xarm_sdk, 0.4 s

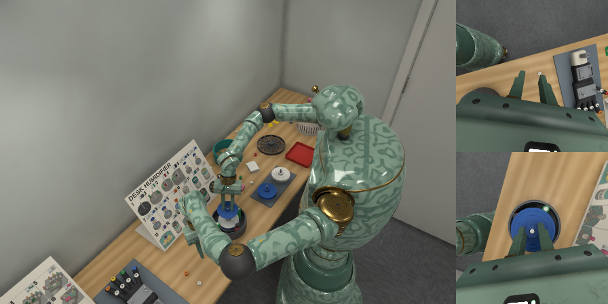R 443 78 138, -5 39 -92, 98 20 3, 25. L 434 334 214, -23 25 -94, 74 67 1, 28. Base. Camera 132 837 1251, 26 -67 -69, -95 -30 -6
right.set_servo_cartesian([442.8, 77.5, 138.4, 178.3, -23.0, 102.0])
right.set_gripper_position(191)
left.set_servo_cartesian([434.5, 334.0, 214.0, 179.7, -19.8, 132.5])
left.set_gripper_position(220)
base.move(0.0, 0.0, 0.0)

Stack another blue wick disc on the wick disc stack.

right.set_servo_cartesian([442.6, 76.5, 104.9, 178.4, -22.9, 102.0])
right.set_gripper_position(0)
left.set_servo_cartesian([434.3, 333.8, 214.1, 179.7, -19.9, 132.5])
